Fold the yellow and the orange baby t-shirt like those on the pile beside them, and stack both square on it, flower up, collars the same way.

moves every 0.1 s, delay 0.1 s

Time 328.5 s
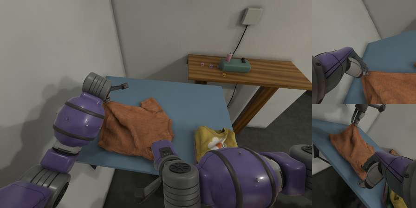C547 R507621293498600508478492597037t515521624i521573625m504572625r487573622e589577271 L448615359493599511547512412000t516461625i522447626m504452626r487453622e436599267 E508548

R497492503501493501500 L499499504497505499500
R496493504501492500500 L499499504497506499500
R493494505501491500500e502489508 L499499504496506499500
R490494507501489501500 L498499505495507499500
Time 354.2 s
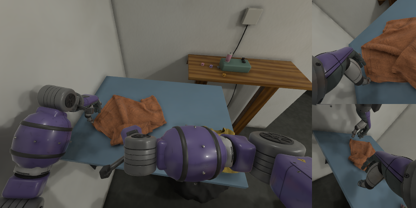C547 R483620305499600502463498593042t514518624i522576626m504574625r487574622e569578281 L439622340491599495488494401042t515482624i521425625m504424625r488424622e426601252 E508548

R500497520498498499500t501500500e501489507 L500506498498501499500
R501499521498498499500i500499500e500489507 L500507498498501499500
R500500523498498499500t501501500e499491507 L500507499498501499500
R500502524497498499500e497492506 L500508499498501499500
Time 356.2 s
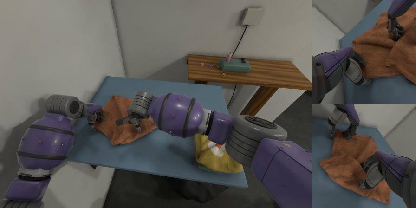C547 R482633335506599488455514588043t515518624i521576626m504575625r487576621e558573286 L439634339494599488483487402042t515482624i521426625m504425625r488424622e426602251 E508548

hold
Lm500498500
Rt500503500i500497500m500497500r500497500 Lt500497500i500502500m500502500r500503500
Rt500505500i500495500m500495500r500495500 Lt500495500i500505500m500504500r500505500
R501501499i500495500m500495500 Lr500505500
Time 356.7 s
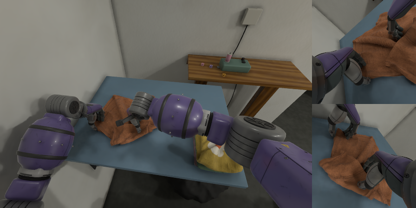C547 R482633335506599488455514588038t515520624i521573625m504573625r487573621e558573286 L439634339494599488483487402038t515480624i521427625m504426625r488426622e426602251 E508548

R501501499500500500500t500504500i500495500m500495500r500495500 L500504498498500500500t500496500i500504500m500504500r500506500
R501500498t500504500i500495500m500495500r500495500 L500504498t500497500i500504500m500504500r500506500
Ri500495500m500495500r500495500 Lt500497500i500504500m500504500r500506500
R501500499t500504500i500495500m500495500r500495500 Lt500496500m500504500r500506500
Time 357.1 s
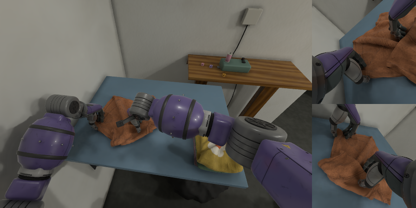C547 R483633334506599488455514588027t515524624i521567626m504567625r487567621e559573286 L439634339494599488483487402028t515476624i521433625m504432625r488433622e426602251 E508548

R500500499501500501500t500504500i500494500m500495500r500495500 L499504499498500501500t500496500i500503500m500504500r500506500
R500500499t500504500i500494500m500495500r500495500 Lt500496500i500503500m500504500r500506500
R500500499t500504500i500494500m500495500r500495500e503498502 L499503498t500496500m500504501r500506500
R501500499t500504500i500494500m500495500r500495500 L500503498498500500500t500496500i501502501m500504501r500506500
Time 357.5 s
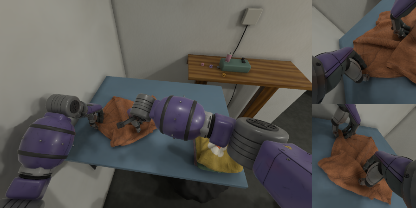C547 R483633334505599489455512588017t515529624i521560626m504561625r487561622e560573286 L439634338494599487483486402019t515472624i520437624m504437625r488441622e426602251 E508548

R501500499t500504500i500494500m500495500r500495500 Lt500496500i501502501m500504500r500506500
R501500498t500504500i500494500m500495500r500495500 Lt500496500i500502501m500505500r500506500
R501500498501500500500t500505500i500493500m500494500r500495500 Lt500496500i500504500m500505500r500506499
Rt500505500i500493499m500494500r500495500 Lt500495500i500504500m500505500r500506499
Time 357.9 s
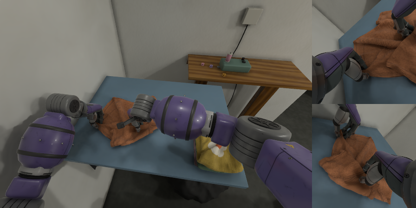C547 R483633333505599489455512588007t516533624i521554626m504556626r487556622e560572286 L439634338494599486483485403011t515468624i521441625m504442625r488447622e426602251 E508548

R501500499t499505500i500493498m500494499r500495500 Lt500495500i500504500m500505500r500505500
R501500499t499505500m500494500r500495500 L499502499498500500500t500495500i500503501m500505500
R501500498t500507500r500495500 Lt500495500i500503501m500505500
Lt500494500i500504500m500505500
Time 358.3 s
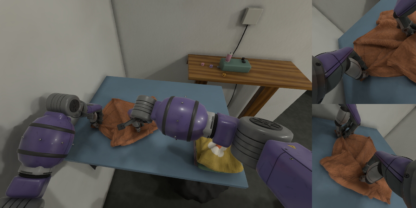C547 R484633332505599490455511588000t515535626i522550625m504549627r487549622e561573285 L439634338494599484483484403001t515463625i521446626m504448626r488453622e426601252 E508548

R500500499t502520493i498490496m501494496 L500503498499500501500t500493500i500506499m500505500
R500500499501500501500t504536482i497480490m502488493 Lt500492499i500507498
Rt507546472i496472485m502484491 Lt500493498i500503499m500502499
R500501499 Lt502476491i499512495m501507496
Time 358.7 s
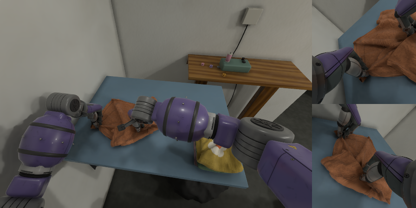C547 R484633332504599491455510589000t515539625i521551626m502546625r487547622e562573285 L439634338494599484483483403000t515463626i522448626m504450627r488453622e426601252 E508548

Rm503488492 Lt504461481i497521490m501512493
Rt506544473i496472484 Lt506452471i497527486m501516491
Rm502487492
Lm500515491
Li497527485
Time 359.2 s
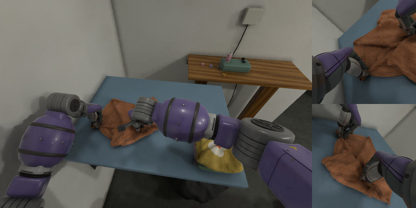C547 R484633332504599491455510589000t516539625i522551626m504547626r487547622e562573285 L439634338494599484483483403000t515461626i521448626m505451626r488453622e426601252 E508548

hold
R500499500
R501497499 L499502499500500500500
R502494497501500500500 L499501499501500500500
R503491496502501501500 L499500499
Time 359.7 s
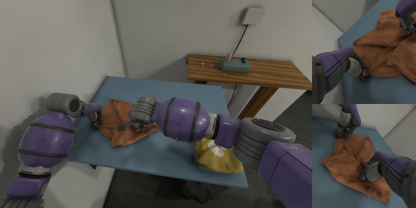C547 R484632331504600491455510589000t516539625i522551626m504547626r487547622e563573285 L439634338494599485483484403000t515461625i521448626m504451626r488453622e426601251 E508548

R503489495502501501500 L500499499502500500500
R503488493502500501500 L500498499502500500500
R503487493502500501500 L500497499502500499500
R503488494502501501500 L499496500502500499500
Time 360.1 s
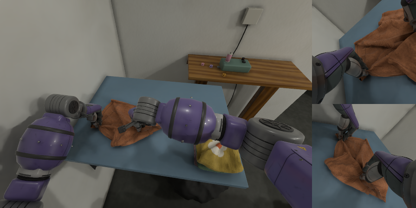C547 R485627329503600495455506589000t516539625i522551626m504546626r487547622e567573285 L439633337494599487483486402000t515461625i521448626m504451626r488453622e426602250 E508548

R502489495 L499497500502500500500
R502491495501500501500 L500498500502500500500
R501493497501500501500
R501497498 L500499500501500500500
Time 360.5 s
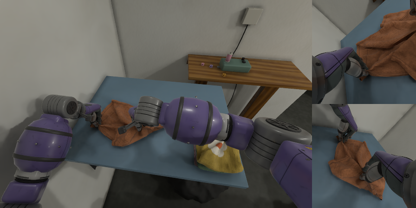C547 R486623327501600496456504590000t516539625i522551626m504546625r487547622e569572284 L439632338495599490483489402000t515461625i521448626m504451626r488453622e426602249 E508548

hold
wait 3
Rt506542475i496473485m502489492
Rt503527486i498485492m501498496r500507501
R499500501t500501497i499506499m500512499r499514501
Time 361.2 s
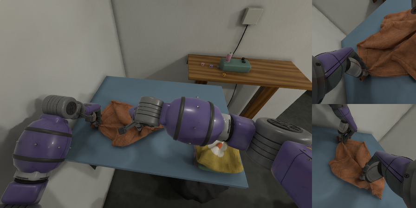C547 R486623327501600496456504590000t515540624i521551626m503547625r487548622e569572284 L439632338495599490483490402000t515461625i521448626m504451626r488453622e426602249 E508548

Rt500486500i500516500m500517501r500516500
Rt501483501i502517500m501516500r501517500
Rt500484502i502514500m501514501r501509499
Rt500494501i501505500m500507500r500505499
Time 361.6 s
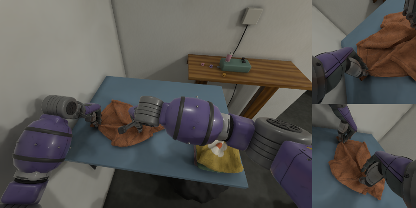C547 R486623327501600496456504590026t515526624i521569625m504566625r488568622e569572284 L439632338495599490483490402000t515461625i521448626m504451626r488453622e426602249 E508548

Rt500499500
Rr500501500
Ri499499500
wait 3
R500501501
R499501501
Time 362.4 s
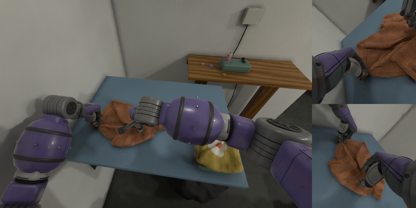C547 R486623327501600496456504590029t515525624i521569625m504569625r487569622e569572284 L439632338495599490483490402000t515461625i521448626m504451626r488453622e426602249 E508548

R499501501
R499500501
hold
R500500501
R500501501
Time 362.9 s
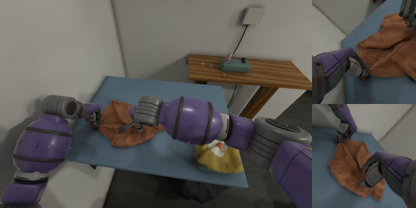C547 R486623328501600496456504590029t515525624i521569625m504569625r487569622e569572284 L439632338495599490483490402000t515461625i521448626m504451626r488453622e426602249 E508548

hold
hold
hold
R499496503t500496500i500504500m500504500r500504500
R499492505t500495500i500505500m500505500r500505500
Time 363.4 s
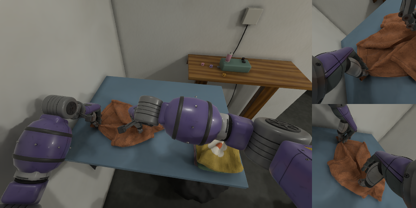C547 R486623328501600496456504590029t515525624i521569625m504569625r487569622e569572284 L439632338495599490483490402000t515461625i521448626m504451626r488453622e426602249 E508548

R498488508500500501500e498490505
R497488509
R496489511499500501500
R496492513
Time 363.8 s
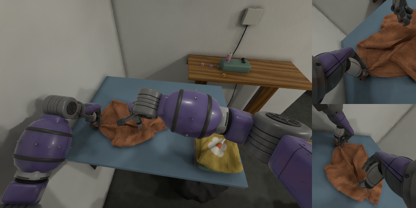C547 R484619332500600496456504590039t515520624i521574626m504574625r487574622e567569287 L439632338495599490483489402000t515461625i521448626m504451626r488453622e426602249 E508548

R494491516499501502500
R493493516499501502500
R492494517499501502500
R492495518
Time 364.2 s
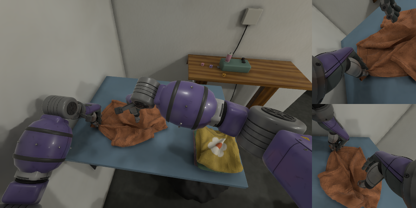C547 R481616339498600494457505590039t515520624i521574626m504574625r487574622e563567289 L439632338495599490483490402000t515461625i521448626m504451626r488453622e426602249 E508548

R492497518499501501500
R492498516
R493499514499500501500
R494499511
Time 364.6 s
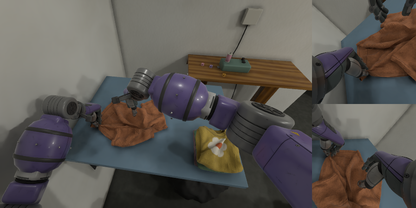C547 R478614345497600492457506590039t515520624i521574626m504574625r487574622e557565290 L439632338495599490483490402000t515461625i521448626m504451626r488453622e426602249 E508548

R496499506500500501500
R499500502
hold
hold
R500500500
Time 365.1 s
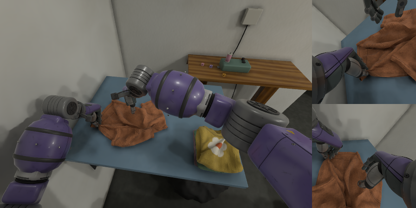C547 R477614347496600492457505590039t515520624i521574626m504574625r487574622e555564290 L439632338495599490483490402000t515461625i521448626m504451626r488453622e426602249 E508548

R501500500500501500500 L501500500 B500500501
R502500500 L503500500500501500500 B501500503
R504500499500501500500 L504500500 B502499505
R506500500500501500500 L505500501500502500500e505502502 B502499507
R508500500500502500500 L506500502e505502503 B502499508
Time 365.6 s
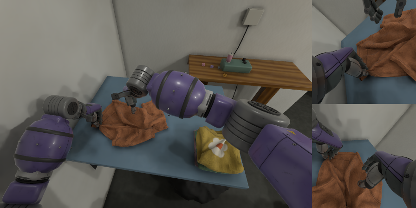C547 R478614347496600492458505591039t515520624i521574626m504574625r487574622e557565291 L440632338494599490482490402000t515461625i521448626m504451626r488453622e427602249 E508548

R508500498500502500500 L508500502500502500500 B503499510
R508500498500502500500 L509500501500503500500 B504498512
R511501499500503500500 L510500502500503500500 B505498514
R513500498500504500500e511499499 L511500502500503500500 B505498516
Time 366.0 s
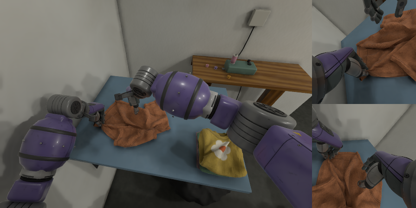C547 R482614346495600493461505592039t515520624i521574626m504574625r487574622e560565290 L443632338494599491478490403000t515461625i521448626m504451626r488453622e428603250 E508548

R513500497500504500500e513498499 L512500502500503500500 B505498518
R513500497500503500500 L513500502500504500500 B505498519
R515500496499504500500 L515500502500504500500 B506497520
R516500496500504500500 L515500502500504499500 B506497521
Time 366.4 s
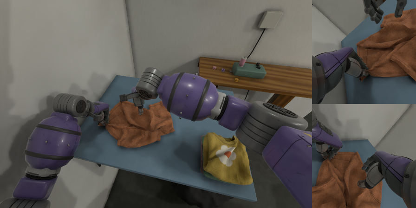C547 R487614345495600493466505594039t515520624i521574626m504574625r487574622e565565290 L448632339493599491474490404000t515461625i521448626m504451626r488453622e430603252 E508548

R517500496500504500500 L516500501500504499500 B507497522
R517500495500504500500 L517500501500505500500 B507497523
R517500495500505500500 L517500501500505500500 B507497524
R518501494500505500500 L518501501500505500500 B507497525
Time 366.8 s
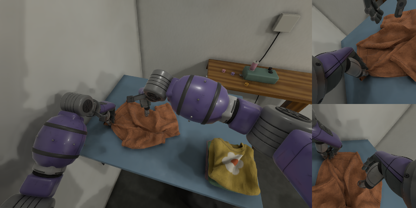C547 R494614343494600493472505596039t515520624i521574626m504574625r487574622e572567288 L455632340493599492467490406000t515461625i521448626m504451626r488453622e432603254 E508548

R518500494499505500500 L518500500500505500500 B508497525
R518500493499505500500 L518500500500505500500 B508497525
R519500493500505499500 L518500501500505500500 B508497525
R518500493500505499500 L518501500500505500500 B507497525
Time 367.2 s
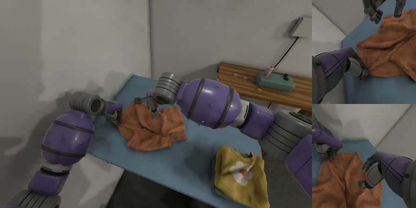C547 R502614340494600493479505598039t515520624i521574626m504574625r487574622e578568285 L463632340493599492461490409000t515461625i521448626m504451626r488453622e434603255 E508548

R517500493500505500500e515499494 L517500499500505500500 B507497525
R517500492500505500500 L517500499500505500500 B507497525
R516500492500505500500 L516500499500505500500 B508497524
R516500492500505500500 L517500499500505500500 B507497523
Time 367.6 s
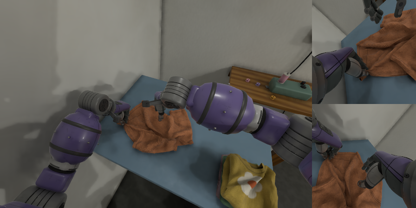C547 R509614337494600494487505599039t515520624i521574626m504574625r487574622e584568282 L470632340492599493454490412000t515461625i521448626m504451626r488453622e437603257 E508548

R516500492500504500500 L516500498500504500500 B507497522
R514500492500504500500 L515500498500504500500 B506497521
R513500492499504500500 L514499497500504500500 B506497521
R513501493499504500500 L514500498500504500500 B506497520
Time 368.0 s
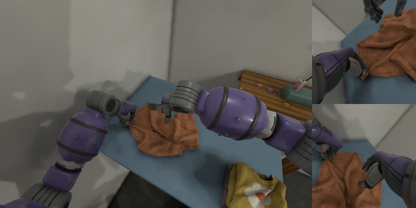C547 R515614334493600495493505600039t515520624i521574626m504574625r487574622e589568279 L476632339491599493449490415000t515461625i521448626m504451626r488453622e439604258 E508548

R512500494500503500500 L513500498500504500500 B506498518
R511500494500503500500 L511500498500503500500 B505498516
R509500494500503500500 L509500498500503499500 B504498514
R508500494500503500500 L509500498 B504498513
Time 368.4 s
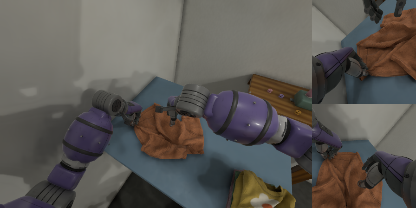C547 R520614331493600495498505600039t515520624i521574626m504574625r487574622e593569275 L481632338491599493445490417000t515461625i521448626m504451626r488453622e441604259 E508548

R507500495 L508500498500502500500 B503499511
R505500497500501500500 L506500499 B503499509
R504500497500501500500e504497499 L504500499500502500500 B502499507
R504500498 L504500499 B502499506
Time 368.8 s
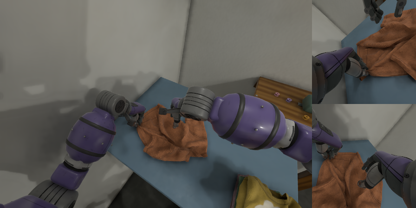C547 R523614330492600495500505600039t515520624i521574626m504574625r487574622e595569274 L484632338491599494443490419000t515461625i521448626m504451626r488453622e442604259 E508548

R503500499500501500500
hold
L500500500
hold
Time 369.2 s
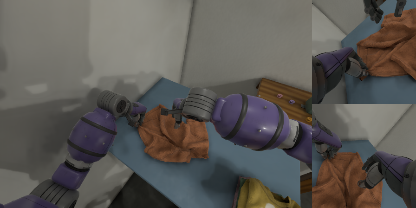C547 R524614329492600495501505600039t515520624i521574626m504574625r487574622e596568273 L485632338491599494442490419000t515461625i521448626m504451626r488453622e442604260 E508548

hold
R500500500
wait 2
R499501506
R497502513499500501500
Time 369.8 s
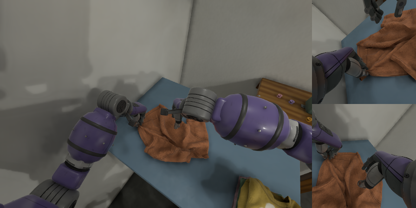C547 R524614330492600495501505600039t515520624i521574626m504574625r487574622e595568274 L485632338491599494442490419000t515461625i521448626m504451626r488453622e442604260 E508548

R495504519
R495505521498501501500
R494507524
R494508527498501501500
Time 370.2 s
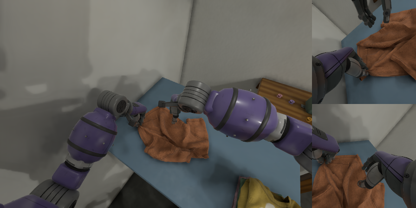C547 R521616338491599493502508600039t515520624i521574626m504574625r487574622e590568277 L485632338491599494442490419000t515461625i521448626m504451626r488453622e442604260 E508548

R494509528498500501500
R494510528498500502500
R493511527
R494511526499501502500e481497510
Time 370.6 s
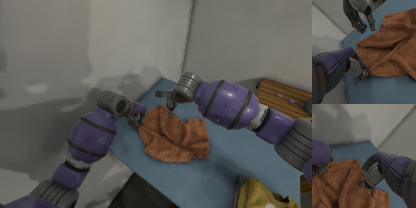C547 R519621350489599489502511599039t515520624i521574626m504574625r487574622e582569282 L485632338491599494442490419000t515461625i521448626m504451626r488453622e442604260 E508548

R495511524499501502500
R496511521499501502500
R496510517499500502500
R497508514499500501500
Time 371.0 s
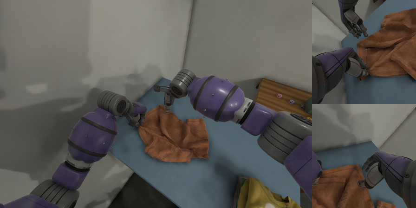C547 R516625359486598487503513599039t515520624i521574626m504574625r487574622e574568285 L485632338491599494442490419000t515461625i521448626m504451626r488453622e442604260 E508548

hold
R499501502
R500500500
hold
hold
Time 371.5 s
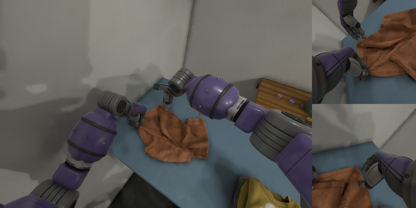C547 R516626361486598487503514599039t515520624i521574626m504574625r487574622e572568286 L485632338491599494442490419000t515461625i521448626m504451626r488453622e442604260 E508548

R500502501
R500505503
R499507503
R499508503
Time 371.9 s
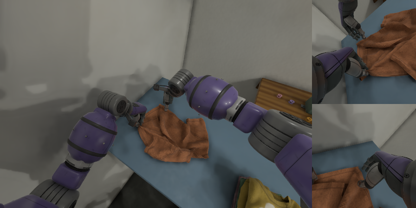C547 R516628362486598487503514599039t515520624i521574626m504574625r487574622e571568286 L485632338491599494442490419000t515461625i521448626m504451626r488453622e442604260 E508548

R500509502
R500509501
R500508500
R500506500
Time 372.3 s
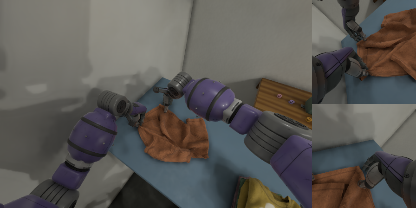C547 R516632362486598487503514599039t515520624i521574626m504574625r487574622e569570286 L485632338491599494442490419000t515461625i521448626m504451626r488453622e442604260 E508548

hold
R500501500
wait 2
Rt500503500i500498500m500498500r500498500
Rt500506500i500495500m500495500r500495500
Rt500506500i500495500
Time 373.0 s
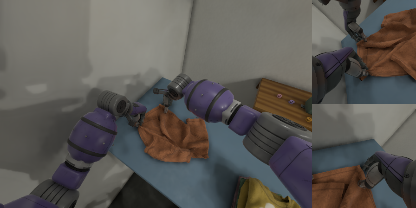C547 R516632362486598487503514599034t515522624i521572626m504572625r487572622e569570286 L485632338491599494442490419000t515461625i521448626m504451626r488453622e442604260 E508548

Rt500505500i500494500m500495500r500495500
Rt500504500i500494500m500495500r500495500
Rt500504500i500494500m500495500r500495500
Rt500504500i500494500m500495500r500495500
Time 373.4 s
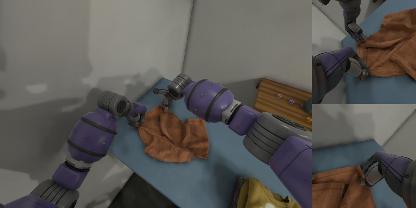C547 R516632362486598487503514599022t515528624i521564626m504566625r487566622e569570286 L485632338491599494442490419000t515461625i521448626m504451626r488453622e442604260 E508548

Rt500504500i500494500m500495500r500495500
Rt500504500i500494500m500495500r500495500
Rt500504500i500494500m500495500r500495500
Rt500505500i500494500m500495500r500495500
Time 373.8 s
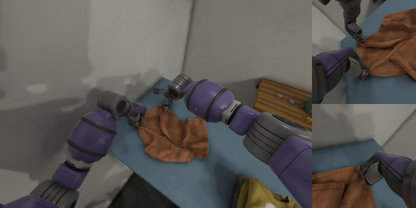C547 R516632362486598487503514599010t515533624i521557626m504560625r487560622e569570286 L485632338491599494442490419000t515461625i521448626m504451626r488453622e442604260 E508548

Rt500505500i500494500m500495500r500495500
Rt500505500i500493499m500495500r500495500
Rt500505500i500493499m500494500r500495500
Rt500505500m500494500r500495500
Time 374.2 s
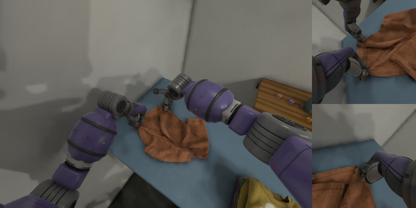C547 R516632362486598487503514599000t515537625i521551626m504553626r487553622e569570286 L485632338491599494442490419000t515461625i521448626m504451626r488453622e442604260 E508548

Rt500507500m500494500r500495500
Rt500509498i500496498m500498499r500495500
Rt502525490i499486494m501494497
Rt505540479i497476488m501490494
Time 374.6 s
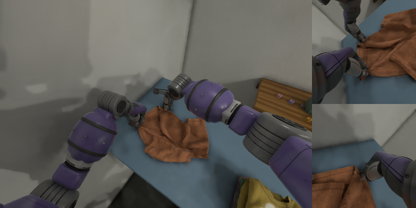C547 R516632362486598487503514599000t514541625i522548625m504548625r487548622e569570286 L485632338491599494442490419000t515461625i521448626m504451626r488453622e442604260 E508548

Rt508544473i495475486m501488493
Ri495481488
Rt509536476i496480488
hold
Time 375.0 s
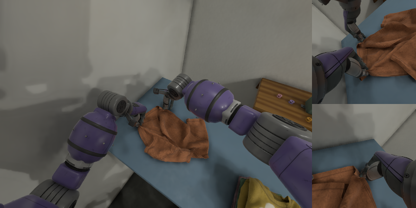C547 R516632362486598487503514599000t513549622i521544623m505551626r487547622e569570286 L485632338491599494442490419000t515461625i521448626m504451626r488453622e442604260 E508548

Rt508535477
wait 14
R500497501
R501494502
R501490503
R501488503m500485492
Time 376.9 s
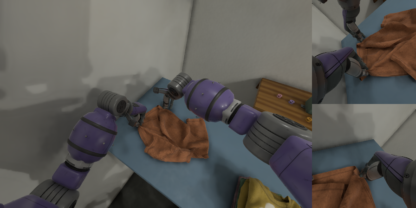C547 R516631363486598487503514599000t513549622i521544623m505551626r487547622e569569286 L485632338491599494442490419000t515461625i521448626m504451626r488453622e442604260 E508548

R501487504
R501488504
R501490503
R500492502t502494502i500507502m499500499r500504500
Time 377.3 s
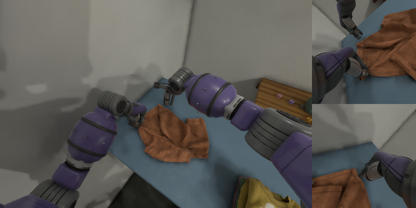C547 R517626364486598487503514599000t513549622i521544623m505551626r487547622e570567287 L485632338491599494442490419000t515461625i521448626m504451626r488453622e442604260 E508548

hold
R500498501
Rt504517491i500492496m500492496
Rt504515492i500493497m500493497
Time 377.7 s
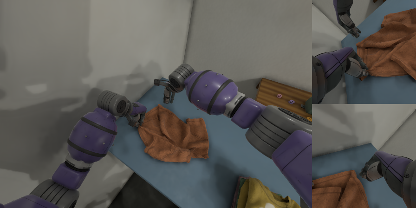C547 R517624365486598487503514599000t512547623i521547624m504553626r487551622e570566287 L485632338491599494442490419000t515461625i521448626m504451626r488453622e442604260 E508548

Rt503510495i500496499m500495498
R502500498500501500500t501498499i499504501m500502499r500506501
R503501497t500480502i501518503m500515501r500512500
R504501496500502499500t500468502i501530503m499520501r500523500
